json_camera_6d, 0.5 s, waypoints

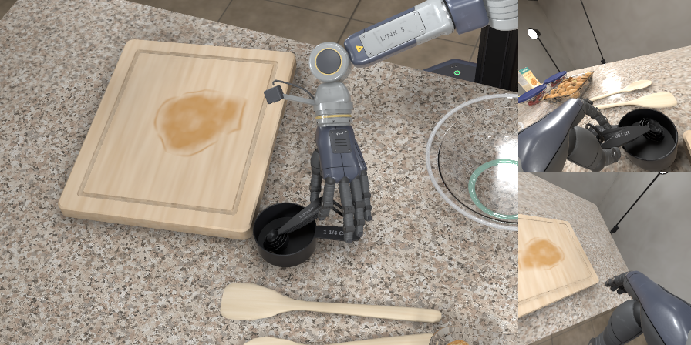R -70 -458 1619, 11 59 80, -93 35 -13, 96, tips 15 -12 123, 21 106 124, 4 106 125, -13 107 122, -28 104 102. L 106 56 1446, -13 81 58, -27 -59 76, 65, tips 20 -22 126, 22 -65 126, 4 -139 114, -15 -134 108, -34 -117 93. Camera 1264, -11 -60 -80
{"right": {"position": [-0.070, -0.458, 1.619], "rotation": [0.357, 0.725, -0.589, -0.928, 0.349, -0.133], "gripper": 0.096, "thumb": [0.015, -0.012, 0.123], "index": [0.021, 0.106, 0.124], "middle": [0.004, 0.106, 0.125], "ring": [-0.013, 0.107, 0.122], "little": [-0.028, 0.104, 0.102]}, "left": {"position": [0.106, 0.056, 1.446], "rotation": [-0.955, 0.056, -0.290, -0.266, -0.590, 0.763], "gripper": 0.065, "thumb": [0.020, -0.022, 0.126], "index": [0.022, -0.065, 0.126], "middle": [0.004, -0.139, 0.114], "ring": [-0.015, -0.134, 0.108], "little": [-0.034, -0.117, 0.093]}}

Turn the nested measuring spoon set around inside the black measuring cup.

{"right": {"position": [-0.070, -0.458, 1.619], "rotation": [0.357, 0.724, -0.590, -0.928, 0.348, -0.134], "gripper": 0.096, "thumb": [0.015, -0.012, 0.123], "index": [0.021, 0.106, 0.124], "middle": [0.004, 0.106, 0.125], "ring": [-0.013, 0.107, 0.122], "little": [-0.028, 0.104, 0.102]}, "left": {"position": [0.109, 0.070, 1.435], "rotation": [-0.978, -0.129, -0.165, -0.048, -0.629, 0.776], "gripper": 0.050, "thumb": [0.020, -0.027, 0.125], "index": [0.022, -0.061, 0.125], "middle": [0.004, -0.139, 0.114], "ring": [-0.015, -0.133, 0.109], "little": [-0.035, -0.118, 0.092]}}
